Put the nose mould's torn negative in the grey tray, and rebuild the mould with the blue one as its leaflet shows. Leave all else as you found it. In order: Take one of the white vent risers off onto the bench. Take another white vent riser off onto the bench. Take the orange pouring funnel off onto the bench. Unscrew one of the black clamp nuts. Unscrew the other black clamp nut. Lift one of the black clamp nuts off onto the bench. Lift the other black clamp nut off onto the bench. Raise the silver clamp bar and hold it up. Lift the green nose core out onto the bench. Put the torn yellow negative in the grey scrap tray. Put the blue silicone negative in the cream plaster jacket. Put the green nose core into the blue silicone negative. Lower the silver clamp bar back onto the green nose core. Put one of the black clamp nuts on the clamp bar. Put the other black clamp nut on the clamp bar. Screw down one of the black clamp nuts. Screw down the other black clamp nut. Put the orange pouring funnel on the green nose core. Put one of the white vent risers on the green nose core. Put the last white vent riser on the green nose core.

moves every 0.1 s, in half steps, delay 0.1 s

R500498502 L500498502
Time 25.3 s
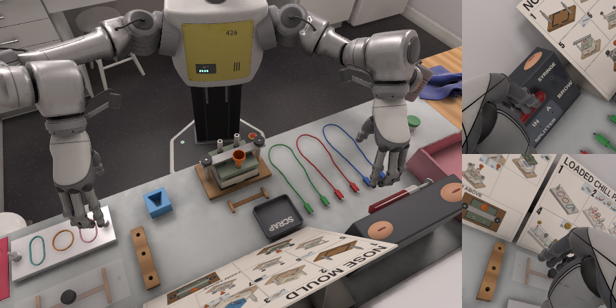C554 R434642323500600500511500401104t509490633i525612635m507613635r489613631e364621395 L580641345500600500489500599103t509510633i525388635m507387635r489387631e631644418

R500494502 L500494502
R500486502e502490496 L500486502e498488498
R500472502e502476496 L500472502e498476498
R500460504e502462498 L500460504e498464500
R500452504e502456496 L500452504e498456498
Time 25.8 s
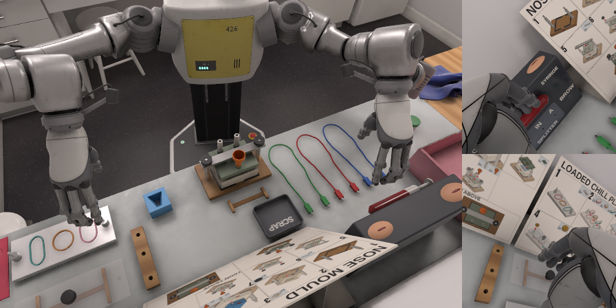C554 R434638323500600500511500401104t509490633i525612635m507613635r489613631e365619395 L580637345500600500489500599103t509510633i525388635m507387635r489387631e631641418

R500442502e504450496 L500442502e498448496
R500440502e506452494 L500442502e496448494
R500448502e504456496 L500448502e498454496
R502458502e504462496 L500456502e498462498
R500462502e502466496 L502462502e498466498
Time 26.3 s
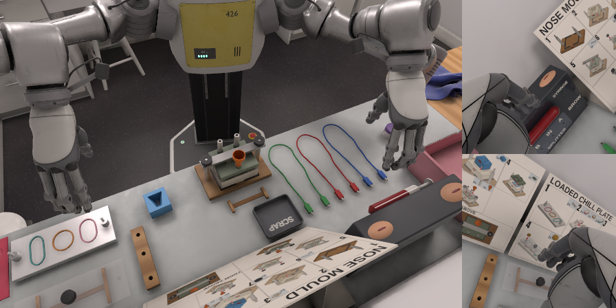C554 R434624323500600500511500401104t509490633i525612635m507613635r489613631e365606395 L580623345500600500489500599103t509510633i525388635m507387635r489387631e631628417

R500460502e502462496 L502462502e498464500
R500454502e502456496 L500456502e498458498
R500452504e502456496 L500452504e498454498
R500452504e502456496 L500452504e498454498
R500452502e502456496 L500452502e498456498
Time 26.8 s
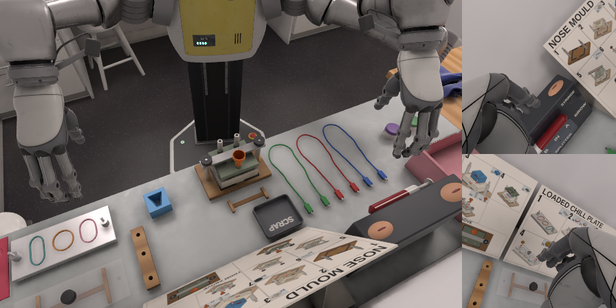C554 R434613323500600500511500401104t509490633i525612635m507613635r489613631e365595395 L580612345500600500489500599103t509510633i525388635m507387635r489387631e631617417

R500452502e504456496 L500450502e498454496
R502460502e504462496 L500458502e498462498
R500466502e502466496 L500466502e498468500
R500474502e500470498 L500474502e500474502
R500484504 Le500484502
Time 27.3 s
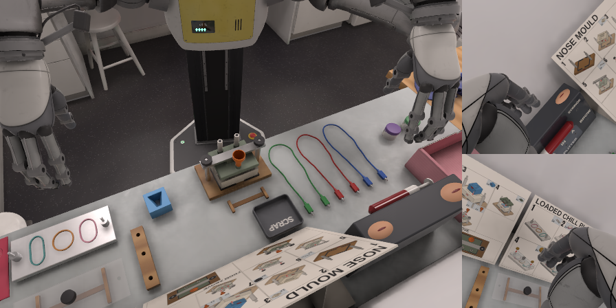C554 R434602323500600500511500401104t509490633i525612635m507613635r489613631e365583395 L580602345500600500489500599103t509510633i525388635m507387635r489387631e631606417

hold
L500498502
hold
hold
hold
B498496505
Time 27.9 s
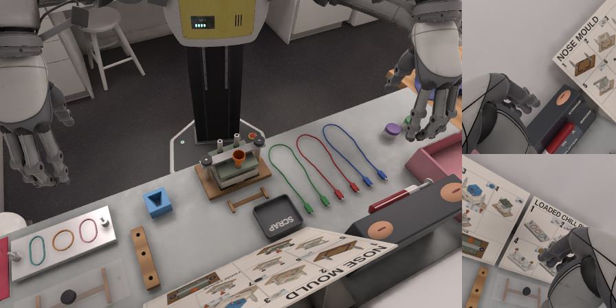C554 R434602323500600500511500401104t509490633i525612635m507613635r489613631e364581396 L580601345500600500489500599103t509510633i525388635m507387635r489387631e631603418

B493485515
B487472528
B482460540
B478451549
B476446554
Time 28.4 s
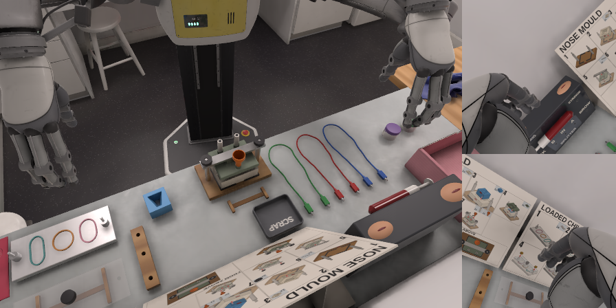C554 R437601323500600500518500402104t509490633i525612635m507613635r489613631e360580390 L581601356500600500482500598103t509510633i525388635m507387635r489387631e625603432

B476445555
B477447553
B479454546
B483464536
B489477524
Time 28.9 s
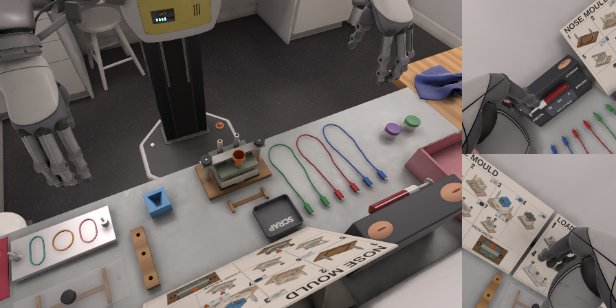C554 R439602323500600500537500407104t509490633i525612635m507613635r489613631e353581374 L574601383500600500463500593103t509510633i525388635m507387635r489387631e604603466

B495490511
hold
hold
hold
hold
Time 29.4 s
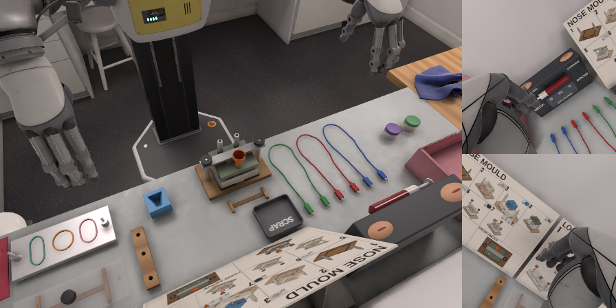C554 R441602323500600500541500409104t509490633i525612635m507613635r489613631e352581371 L573601388500600500459499591103t509510633i525388635m507387635r489387631e598604474

hold
hold
hold
hold
hold
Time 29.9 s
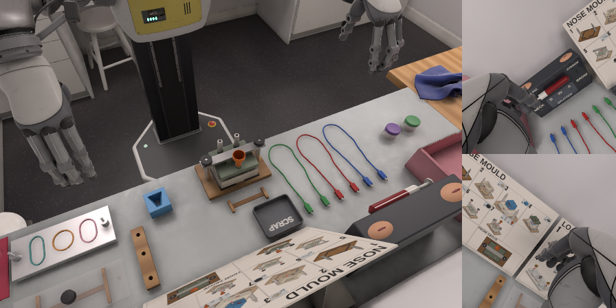C554 R440601323500600500541500409104t509490633i525612635m507613635r489613631e351580371 L572601388500600500459500591103t509510633i525388635m507387635r489387631e598603473

hold
hold
Lr500509501
Lr499540495
Li501500500r500566467
Lr500556446
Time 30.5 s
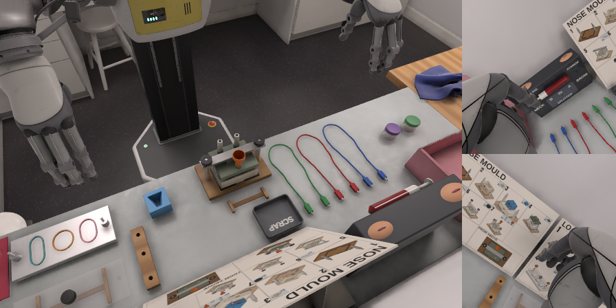C554 R440601323500600500541500409104t509490633i525612635m507613635r489613631e351580371 L572601389500600500459500591103t509510633i525388635m507387635r488414630e598603473

Lr502528451
hold
Lr501502491
Lr500500495
Lr500499496
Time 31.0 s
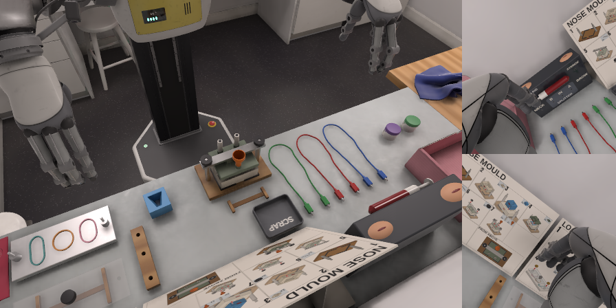C554 R440601323500600500541500409104t509490633i525612635m507613635r489613631e351580371 L572601389500600500459500591103t509510633i526388635m507387635r489458575e598603473

Rr500491501
Rr499460495
Ri501500500r500434467
Rr500444446
Rr502472451
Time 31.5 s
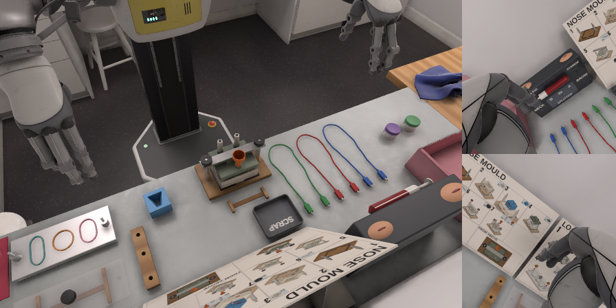C554 R440601324500600500541500409104t509490633i525612635m507613635r487557614e351580371 L572601389500600500459500591103t509510633i526388635m507387635r489456571e598603473

Rr501495474
Rr501499492
Rr500500495
Rt501505501i500496501m500497500 L493506502500506500500t501495501i500504501m500503500e502498505
R499498502500498500500t501509501i500493501m500493500 L484516503500518500500t501491501i500508501m500507500e507494522
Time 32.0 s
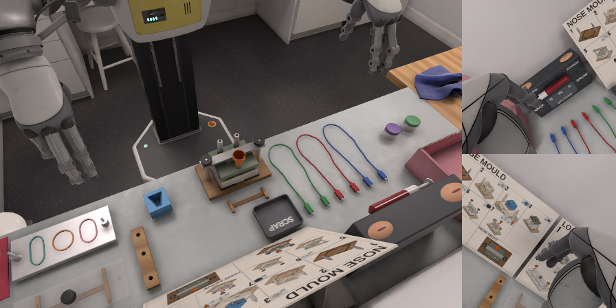C554 R440601323500600500541500409104t509490633i526612635m507613635r489543573e351580371 L572601388500600500460500591103t509510633i526388635m507387635r489456571e598603473

Rt502511500i500490500m500490500 L476526502500528500500t502489500i500510500m500510500e506502524
R499498504500498500500t502510500i500490500m500489500 L471532502500534500500t502490500i500510500m500511500e503516516
Rt502509500i500491499m500489500 L470536502499538502500t502491500i500509500m500511500
Rt502510500i500491500m500489500 L470534500499538502500t502490500i500510500m500511500
Rt502511500i500490500m500489500 L470534500497538501500t502489500i500510500m500511500
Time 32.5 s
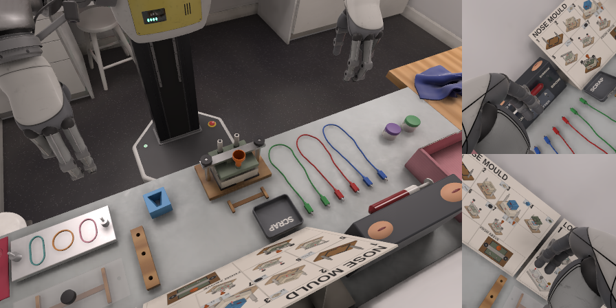C554 R440602324500600500542500409075t511506634i526597635m506597635r489543572e351581371 L566609388500600501487499599075t511494634i526403636m506403635r489456571e599605478

Rt502511500i500489500m500489500 L471534502500538500500t502489500i500510500m500511500
Rt502510500i500489500m500489500 L473530503500538500500t502490500i500510500m500511500
R499498502t502509500i500489500m500489500 L474528501499538502500t501491500i500510500m500506500
Rt501509500i500489500m500489500 L476528502499538502500t500489499i499506499m500506499r500500499
Rt501509500i500489500m500489500 L478528501500536500500t500502500i500502500m500501500r500501500
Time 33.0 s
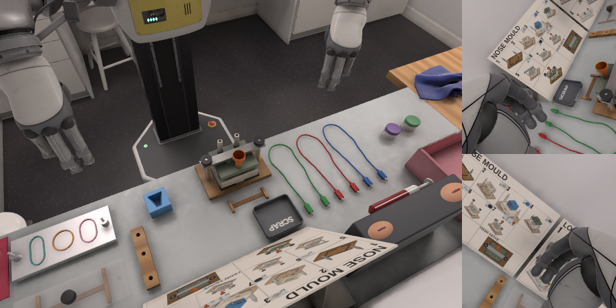C554 R440601324500600500542500409043t514521634i526580636m506580635r489543572e351581371 L558618388500600500522500597044t514479634i526419636m506418635r489456571e599612480

Rt501509500i500494500m500495500 L478528501500536500500t500502500i500501500m500503500
Rt500502500i500495500m500495500 L478526501499538502500t500496500i500503500m500502500r500501500
Rt500503500 L480526503499536502500t502476495i499512498m500511497r500499497
Rt500502499i500497499m500498499r500500499 L478526502500530500500t500499500i500501500m500501500r500499500
Rt501514497i499493498m500494498r500500497 L474536501500520500500i500497500
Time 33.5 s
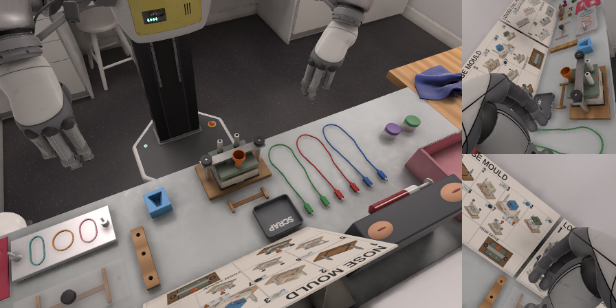C554 R440601323500600500542500409026t515529634i526570636m506571635r489543572e351581371 L553625388500600500551500586031t515471633i525424635m506423634r489457571e597617479

Rt500501500i499500500m501500500r500501500 L466554500r500500502
Rt500503500i500499500m500498500r500501500 L466560500
Rt499494502i501504501m500503501r500500501 L476552502
L489536502
hold
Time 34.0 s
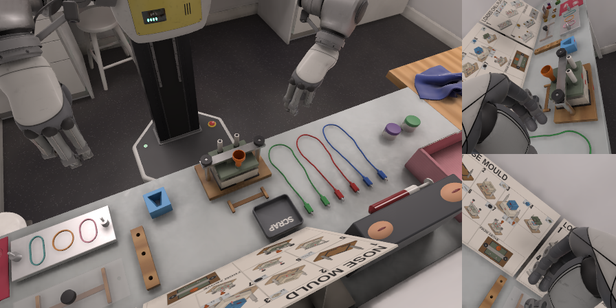C554 R440601323500600500542501409019t516533634i526569635m507569635r489544571e351581371 L546639387500600500558500581039t514477634i525422635m506422635r489456571e595625478

Rt500499500 L499502504
hold
L499498502
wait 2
R501496504 L501496503
hold
